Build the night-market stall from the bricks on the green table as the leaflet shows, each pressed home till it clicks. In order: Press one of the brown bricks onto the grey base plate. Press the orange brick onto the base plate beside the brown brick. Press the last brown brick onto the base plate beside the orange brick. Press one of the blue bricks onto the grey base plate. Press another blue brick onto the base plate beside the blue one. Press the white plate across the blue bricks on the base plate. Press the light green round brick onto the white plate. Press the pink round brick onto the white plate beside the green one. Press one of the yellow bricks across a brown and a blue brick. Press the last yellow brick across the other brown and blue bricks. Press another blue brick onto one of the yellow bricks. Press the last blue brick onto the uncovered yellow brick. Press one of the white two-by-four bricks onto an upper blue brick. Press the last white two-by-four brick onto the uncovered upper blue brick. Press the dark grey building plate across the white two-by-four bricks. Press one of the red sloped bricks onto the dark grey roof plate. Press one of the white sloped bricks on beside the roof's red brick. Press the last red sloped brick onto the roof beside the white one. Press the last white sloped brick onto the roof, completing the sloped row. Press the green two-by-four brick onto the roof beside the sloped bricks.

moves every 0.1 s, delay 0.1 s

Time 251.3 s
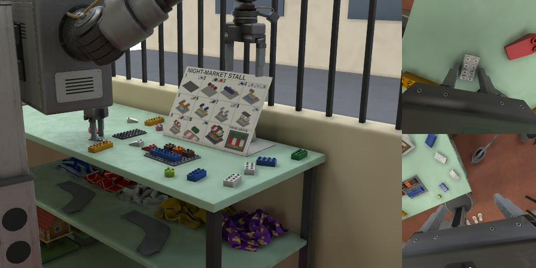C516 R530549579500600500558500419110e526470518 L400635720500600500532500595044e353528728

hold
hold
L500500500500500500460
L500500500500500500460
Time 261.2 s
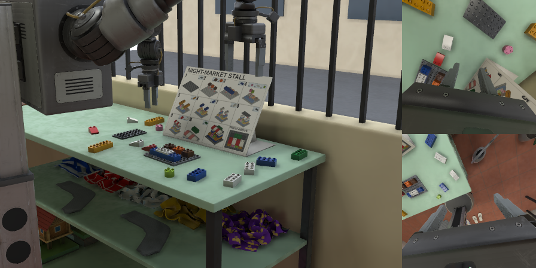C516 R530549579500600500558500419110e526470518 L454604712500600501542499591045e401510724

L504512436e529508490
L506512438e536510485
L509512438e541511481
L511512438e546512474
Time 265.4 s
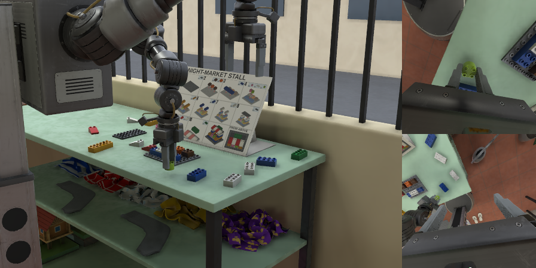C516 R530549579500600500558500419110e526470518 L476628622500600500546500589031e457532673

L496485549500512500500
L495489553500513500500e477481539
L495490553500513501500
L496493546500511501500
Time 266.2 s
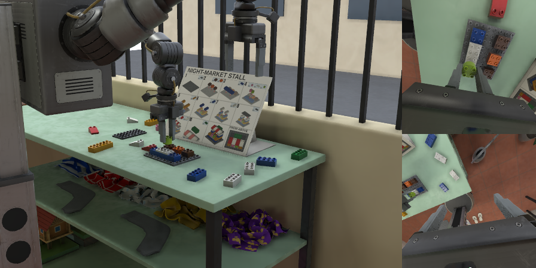C516 R530549579500600500558500419110e526471518 L473620658500600500570500571031e440521699

L500503501
hold
hold
L500505500
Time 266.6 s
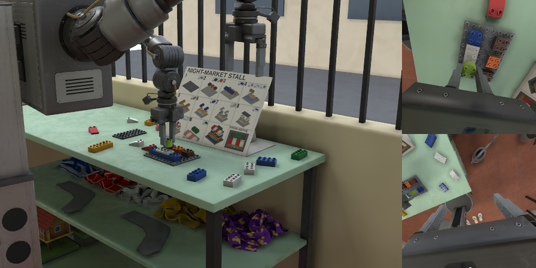C516 R530549579500600500558500419110e526470518 L473622659500600501571500570031e440523699

L500509499
L500508499
L500505500
L500503500
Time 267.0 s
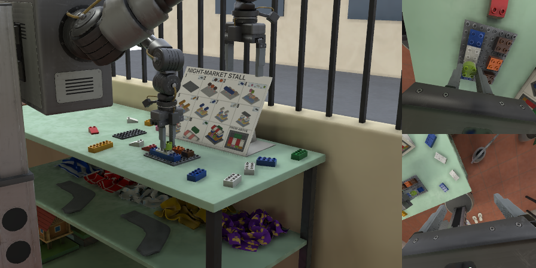C516 R530549579500600500558500419110e526470518 L473625658500600501571500571031e440525699

L500504500
L500507500
L500510500
L500513500499500500500
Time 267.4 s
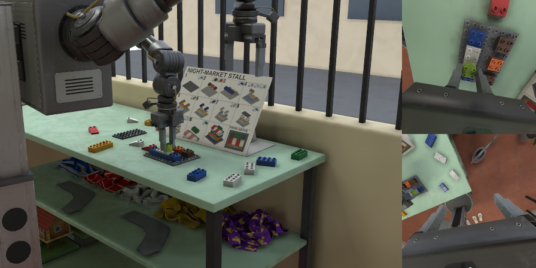C516 R530549579500600500558500419110e526470518 L473627658500600501571500570031e440527699

L500514500
L500515500
L499512500
L499505500e501499499
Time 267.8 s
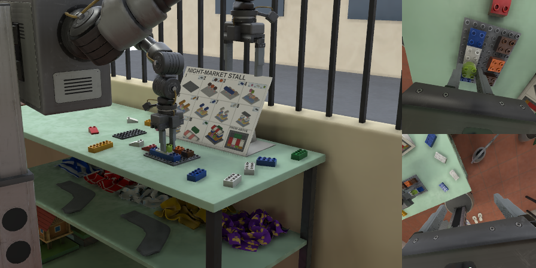C516 R529549579500600500558500419110e526470518 L473627658500600500571500570031e440527699

L499499500
L499498500
L499498500500500500500
hold
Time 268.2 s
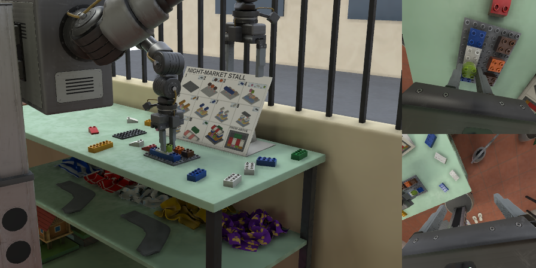C516 R530549579500600500558500419110e526470518 L473627658500600500571500570031e440526699

hold
L500499500
hold
L500499500500500500514
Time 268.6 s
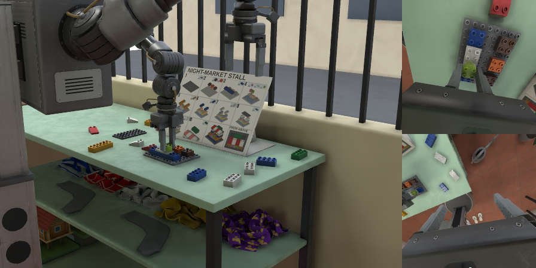C516 R530549579500600500558500419110e526470518 L473627658500600500571500570031e440526699

hold
hold
L500500500
L500499500
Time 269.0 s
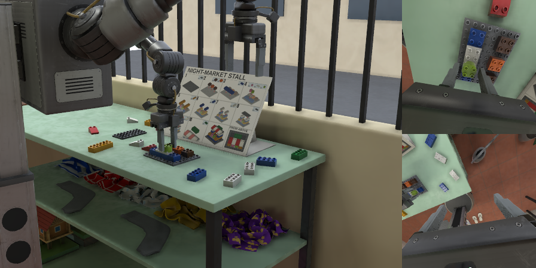C516 R530549579500600500558500419110e526470518 L473627658500600500571500570045e440526699

L500488500
L499476503
L494469514500502499500
L487470526499504499500
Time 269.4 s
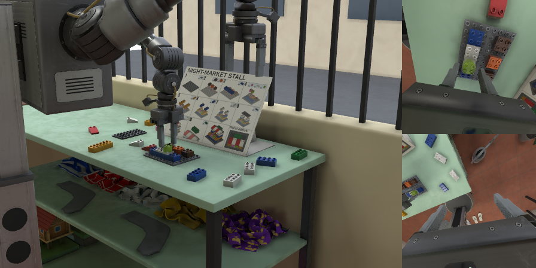C516 R530549579500600500558500419110e526470518 L473622659500600500571500570045e440522700

L479478541498506499500
L475488552497508499500e452486537
L473497557497508498500e447493535
L475501558498508498500e448497530
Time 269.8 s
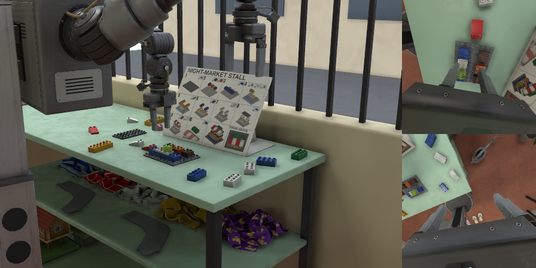C516 R530549579500600500558500419110e526470518 L464612678502600497578500563045e419513716

L478503558498508498500e450500525
L483503559498509498500e458498518
L487505561497509499500
L492504562497508499500
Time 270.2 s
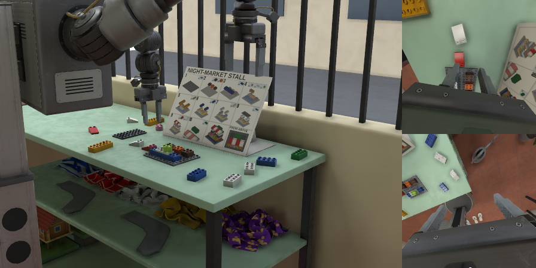C516 R530549579500600500558500419110e526470518 L456613699504600493584500554045e404513723

L497504562498508498500
L502504562498509498500
L505505562498509499500
L508507560498508499500
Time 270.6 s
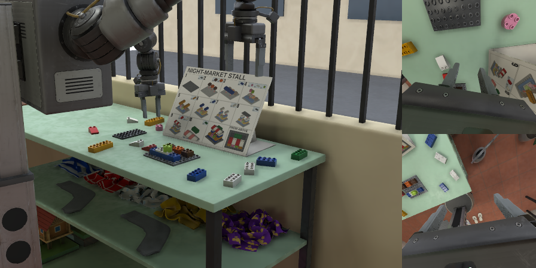C516 R530549579500600500558500419110e526470518 L454615729505599487591500542045e399516725

L508511552498507499500
L507516545498506499500
L506518535499505499500
L505521522
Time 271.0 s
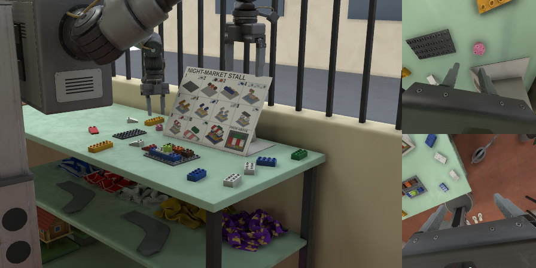C516 R530549579500600500558500419110e526470518 L457620751505598483594501533045e414526719

L503519511501502500500
L502511503
hold
hold
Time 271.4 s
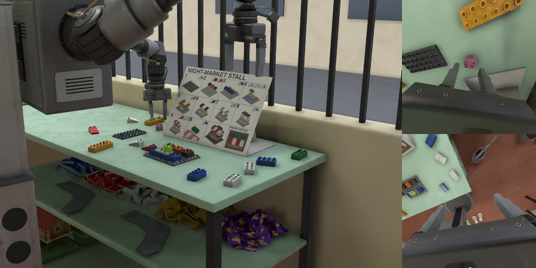C516 R530549579500600500558500419110e526470518 L458626755505598483595500531045e419533715

hold
hold
L500506500
L500513500
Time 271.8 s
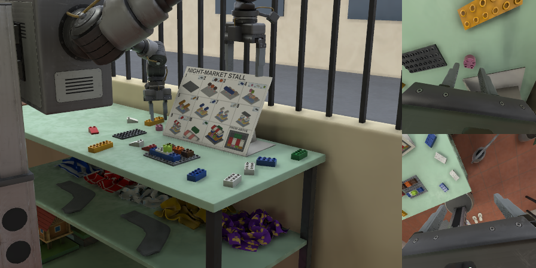C516 R530549579500600500558500419110e526470518 L458626755505598484595500531045e419533715

L500517499
L501516500
L500512500
L500507500
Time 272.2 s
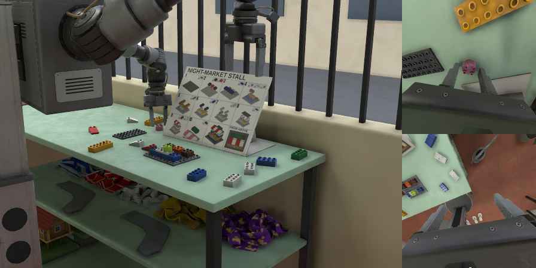C516 R530549579500600500558500419110e526470518 L458633755505598483595500531045e421539713

L501503500
L500501500
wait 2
L500500500500500500460
L500500500500500500460
L500500500500500500460
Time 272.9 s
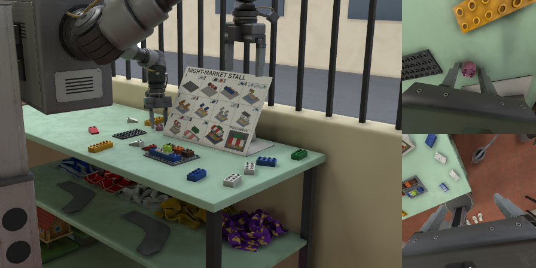C516 R530549579500600500558500419110e526470518 L458634755505599484595500531045e422542712

hold
L500500499500500500469
hold
L499498500
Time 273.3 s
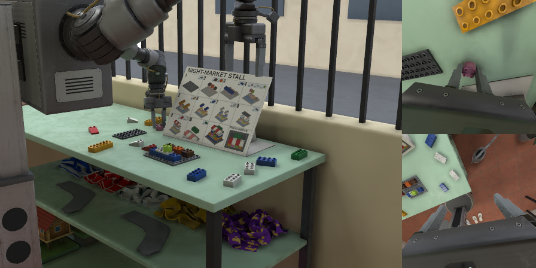C516 R530549579500600500558500419110e526470518 L458634755505598484595500531030e422542712

L496490500500499500500
L491481499
L476476497500498500500e463469526
L461475494501497500500e438468534
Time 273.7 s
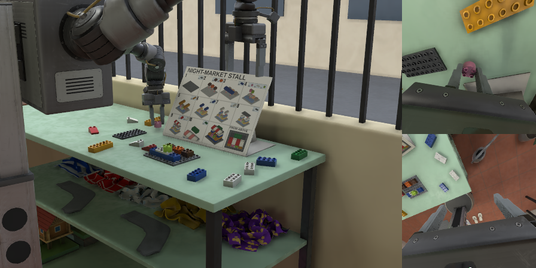C516 R530549579500600500558500419110e526470518 L454628755505599484595500533030e413532719

L450476492502496501500
L444480491502496501500
L442485490501495501500
L442487489501495501500
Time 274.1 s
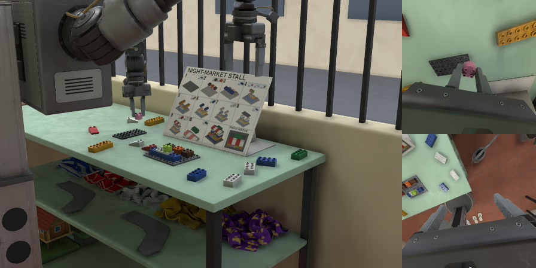C516 R530549579500600500558500419110e526470518 L434620752505599488593499537030e389524728

L445487487502494501500
L450486484502494501500
L466484480502493502500
L486484476502493502500
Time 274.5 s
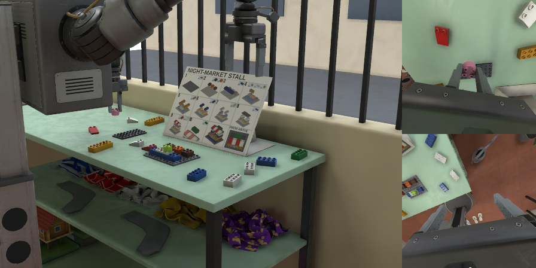C516 R530549579500600500558500419110e526470518 L411614745505600492588499547030e357519729

L512484473502493502500e503487500
L532484471502493502500e524484503
L546486472502494502500
L551489473502495502500
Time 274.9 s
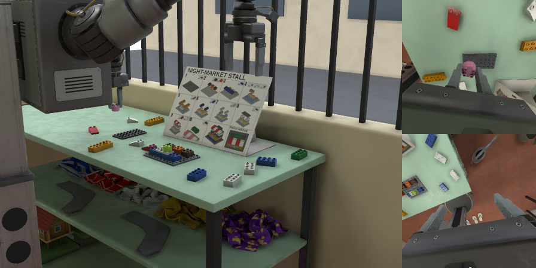C516 R530549579500600500558500419110e527470518 L419608734503600496584499554030e359515729

L553492475502495502500
L554496476502495501500
L551504477501496501500
L545512480501496501500
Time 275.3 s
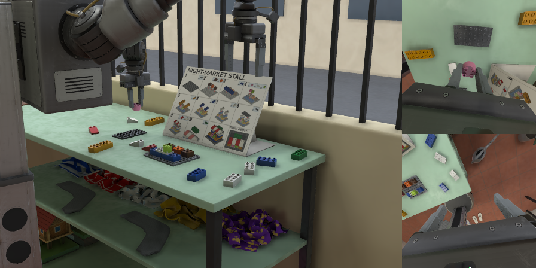C516 R530549579500600500558500419110e527470518 L441605724501600499580500560030e382513729

L531519486e536509492
L516520493501499500500e519509496
L505514498e508508498
Le501502501
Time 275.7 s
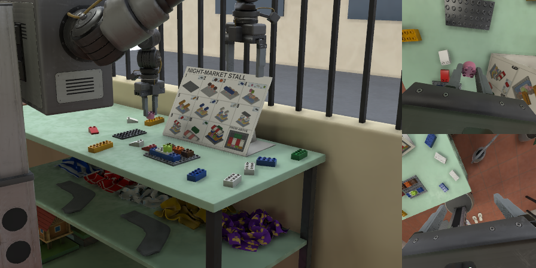C516 R530549579500600500558500419110e526471518 L453613719500600500578500563030e398517726

hold
L499500499
B500500499
B500500493
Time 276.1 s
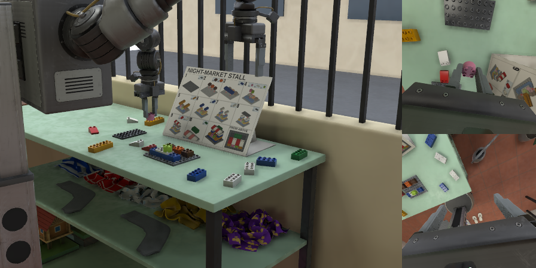C516 R530549579500600500558500419110e527470518 L453613719500600500578500563030e399517725

B500500485
B500500481
B499500488
B492500490
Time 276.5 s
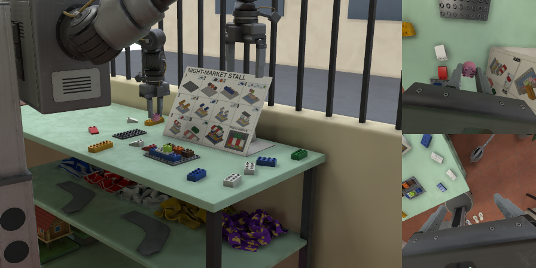C516 R530549573500600500555500416110e524470513 L459613716500600500581500559030e405517725

B478500483
L498499500 B463501471
R494497495 B451502461
B445502456
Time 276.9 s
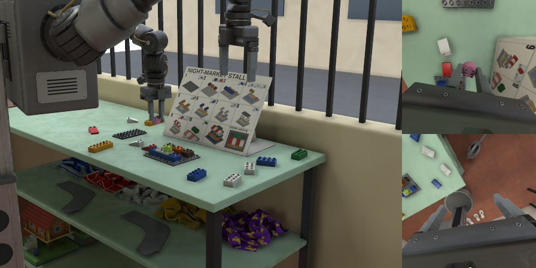C516 R522550561499600499549500413110e514470502 L459614707499600499584501554030e405517720

R496498494 L498496495 B443502456
B447502458
B456502465
B469501476
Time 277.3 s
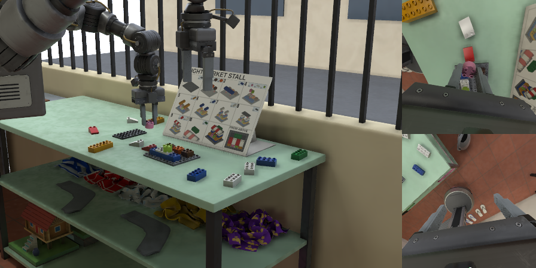C516 R496549530500600500538500407110e483470475 L455612684500600500590500543030e404517705

L501502502 B485500490
R503501502 L500501502
hold
hold
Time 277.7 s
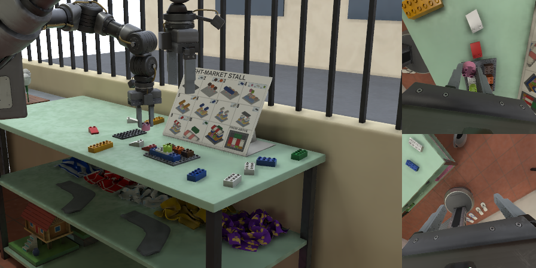C516 R491549525500600500535500406110e472470467 L453613680500600500592500540030e402517701

hold
hold
hold
hold
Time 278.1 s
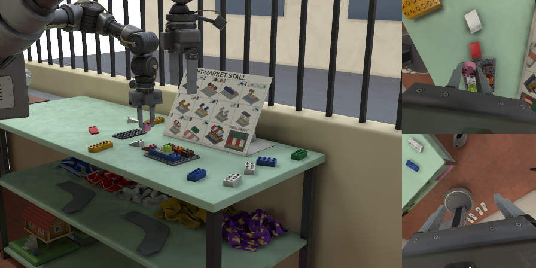C516 R491549525500600500535500406110e472470467 L453613680500600500592500540030e403517701

hold
hold
hold
L504499494498496499500
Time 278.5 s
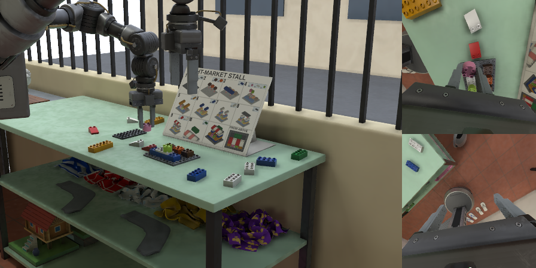C516 R491549525500600500535500406110e472470467 L453613680500600500592500540030e403517701

L510500488496491498500
L518501480494485497500
L523502476493481495500
L523503476493480494500
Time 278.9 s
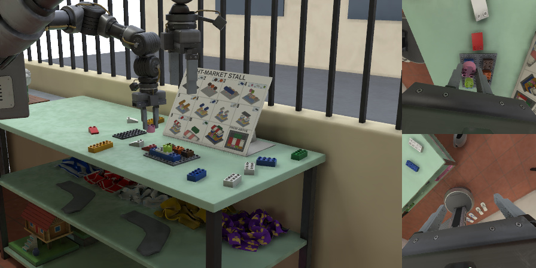C516 R491549525500600500535500406110e472470467 L459613674504600494584500554030e404519700

L520505479494483494500
L512511486496489496500
L506515494498495498500
L502511499
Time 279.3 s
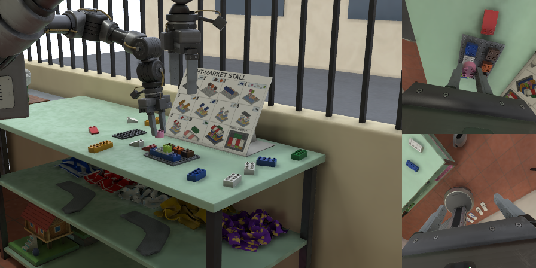C516 R491549525500600500535500406110e472470467 L466618666512599488570500571030e406526698

hold
L499501500500500500500
hold
L500500499
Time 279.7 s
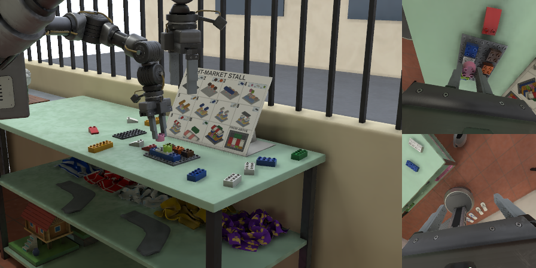C516 R491549525500600500535500406110e472470467 L466619666513598488570500571030e406527698

L502500497
L503502495500501500500
L502506496
L500509498
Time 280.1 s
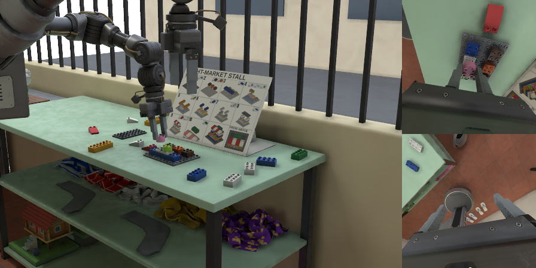C516 R491549525500600500535500406110e472470467 L467620665512598488571500571030e407527697

L500510499
L500510500
L500508500
L501505499
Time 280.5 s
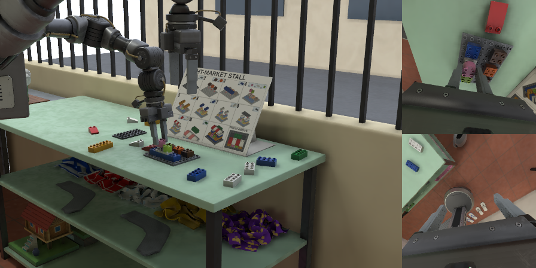C516 R491549525500600500535500406110e472470467 L467624665512598488571500571030e408530696

L501504499e503499498
L500504499
L500506500
L499510500
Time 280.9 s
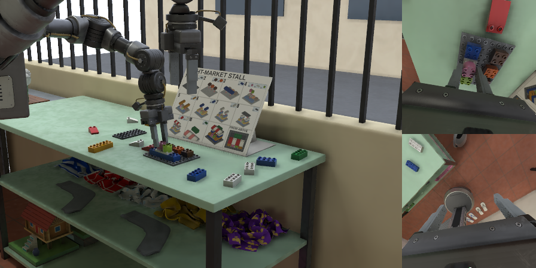C516 R491549525500600500535500406110e472470467 L467626664513598488571500570030e408530696

L499514500
L499515500
L499515501
L499513501
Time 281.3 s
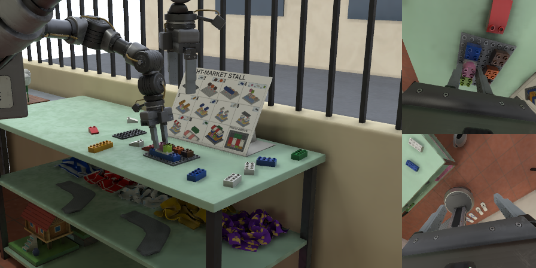C516 R490549524500600500535500406110e472470467 L467627664514598488571499571031e408531696

L499506501
L499500501
L499498501
L499498500
